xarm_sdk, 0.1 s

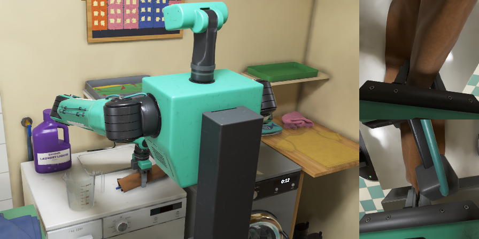R 481 -138 75, 1 10 -99, 100 -1 1, 5. L 491 -6 18, 1 -1 -100, -100 2 -1, 39. Base. Camera -1005 691 991, 80 -47 -38, -49 -87 5
right.set_servo_cartesian([481.1, -137.9, 75.0, 179.3, -5.9, 89.4])
right.set_gripper_position(37)
left.set_servo_cartesian([491.1, -6.4, 17.7, -179.5, -0.3, -91.2])
left.set_gripper_position(298)
base.move(0.0, 0.0, 0.0)

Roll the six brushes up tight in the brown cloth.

right.set_servo_cartesian([481.1, -137.9, 75.2, 179.3, -6.0, 89.4])
right.set_gripper_position(39)
left.set_servo_cartesian([490.7, -7.0, 17.8, -179.4, -0.3, -91.3])
left.set_gripper_position(275)
